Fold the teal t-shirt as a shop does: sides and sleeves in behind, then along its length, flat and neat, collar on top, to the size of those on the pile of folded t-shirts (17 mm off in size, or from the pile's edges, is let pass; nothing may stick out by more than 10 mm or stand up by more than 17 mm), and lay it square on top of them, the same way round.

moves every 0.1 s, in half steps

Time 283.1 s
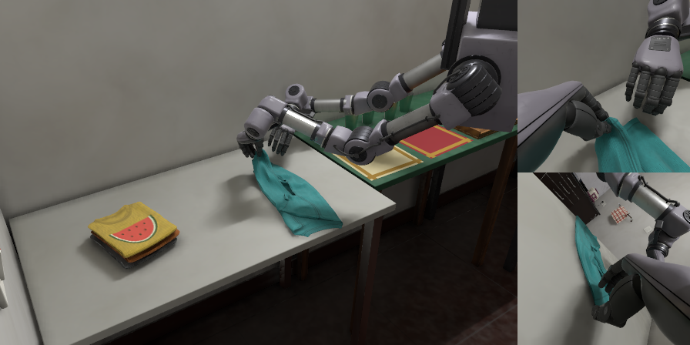C530 R517707636466590474494470405033t515523624i523571625m505571625r487571622l467572609e608664655 L497699617519596520552508415000t514459625i521450626m505448626r489453621l472452610e575663562

R502496504504500496500 L495524512496500500500
R504496504504498496500 L495524510496500502500
R504498504504498496500 L495526508496500502500
R502498504506498496500 L494524506496500500500
R502498504 L494520504496500500500
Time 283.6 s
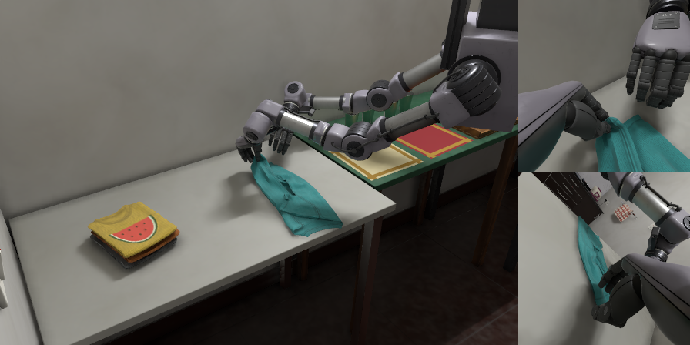C530 R518706637469592477494474404033t515523624i523571625m505571625r487571622l467572609e607663655 L495705619518597516552505414000t514459625i521450626m505448626r489453621l472452610e573660564

R502498502504500498500 L494520504
R504500502504500496500 L494518502498498502500
R504500502 L496516502
L496510502498500500500
R500500502 L498504500498500500500
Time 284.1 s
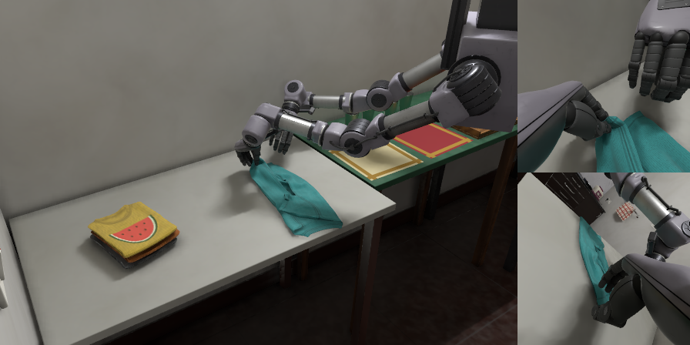C530 R519706637471593478493476403033t515523624i523571625m505571625r487571622l467572609e607663655 L494709620518597515552503414000t514459625i521450626m505448626r489453621l472452610e572658564

hold
hold
hold
hold
R494500494504498502500 L498498500
R489500491506498502500 L496498500502500498500
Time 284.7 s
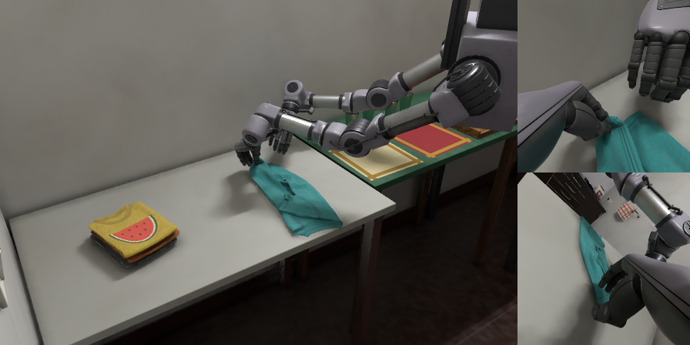C530 R518706637470593480494477403033t515523624i523571625m505571625r487571622l467572609e607663655 L494709620518597515552504415000t514459625i521450626m505448626r489453621l472452610e572658565

R485498485508498501500 L494498498
R485498485510498503500 L492498497502500498500
R483500485512498503500 L494498496502500496500
R483502485512500503500 L494498496502500496500
R483500485512500505500 L494498496502500496500
